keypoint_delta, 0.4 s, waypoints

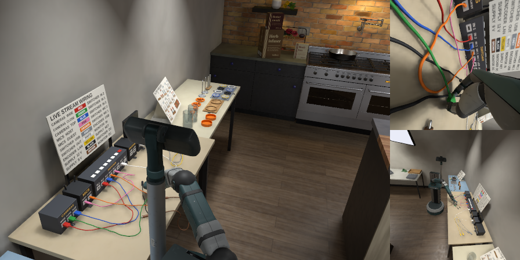R -195 1178 1423, 25 82 52, -88 -2 47, 5, tips 15 33 124, 15 63 125, 6 44 71. Base. Camera 2043, 2 48 88, 100 -3 0

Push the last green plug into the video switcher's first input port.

R500496500496500502504500498t503526490i505474489m500500494 B500500500
